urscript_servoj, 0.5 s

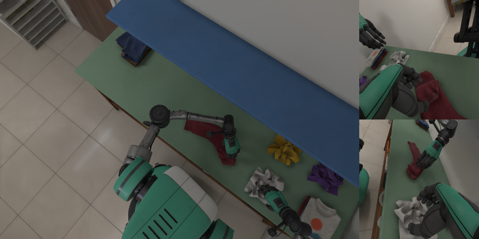R joints 90 109 -71 127 123 -67 -46, 368 -334 141, -1 -1 -100, 50 87 -1, 56, tips 15 12 124, 21 82 125, 4 82 125, -12 82 122, -28 84 109. L joints 98 21 -87 83 118 -73 -66, 466 -59 69, 0 0 -100, 55 83 0, 43, tips 15 -18 124, 21 -76 126, 4 -76 125, -12 -76 122, -28 -78 110. Torso joints 162. Base. Camera 195 48 1219, 21 17 -96, 61 -79 0
servoj([1.5785, 1.9070, -1.2316, 2.2122, 2.1508, -1.1642, -0.8086]) # right
rq_move(107) # right
set_thumb([0.015, 0.012, 0.124]) # right
set_index([0.021, 0.082, 0.125]) # right
set_middle([0.004, 0.082, 0.125]) # right
set_ring([-0.012, 0.082, 0.122]) # right
set_little([-0.028, 0.084, 0.109]) # right
servoj([1.7075, 0.3652, -1.5176, 1.4570, 2.0627, -1.2814, -1.1522]) # left
rq_move(141) # left
set_thumb([0.015, -0.018, 0.124]) # left
set_index([0.021, -0.076, 0.126]) # left
set_middle([0.004, -0.076, 0.125]) # left
set_ring([-0.012, -0.076, 0.122]) # left
set_little([-0.028, -0.078, 0.110]) # left
set_torso([0.162])
set_base([0.000, 0.000, 0.0000])

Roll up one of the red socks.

servoj([1.5786, 1.9066, -1.2310, 2.2125, 2.1504, -1.1644, -0.8077]) # right
set_thumb([0.015, 0.011, 0.124]) # right
set_middle([0.004, 0.083, 0.125]) # right
set_ring([-0.013, 0.082, 0.121]) # right
servoj([1.7089, 0.3071, -1.5295, 1.4718, 2.0247, -1.2476, -1.0843]) # left
rq_move(11) # left
set_thumb([0.015, 0.007, 0.125]) # left
set_index([0.021, -0.101, 0.126]) # left
set_middle([0.004, -0.101, 0.125]) # left
set_ring([-0.012, -0.100, 0.122]) # left
set_little([-0.028, -0.100, 0.105]) # left
